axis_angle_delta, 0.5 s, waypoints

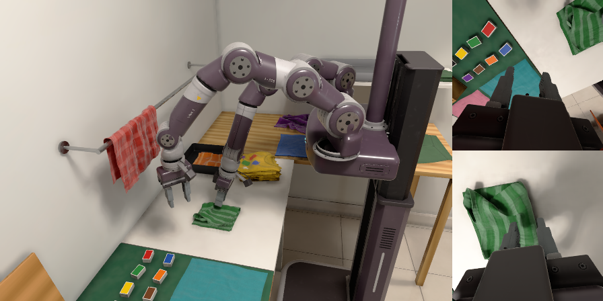R 459 104 802, 26 6 -96, -1 -100 -7, 31. L 512 338 971, 0 -1 -100, -71 -70 1, 44. Base. Camera 128 1053 1565, 26 -84 -48, -96 -27 -5

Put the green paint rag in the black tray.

right position: 0.0 0.0 -2.6; rotation: 0.62 -0.79 0.05 0.2
left position: 0.0 0.0 0.0
base: 0.0 0.0 0.0
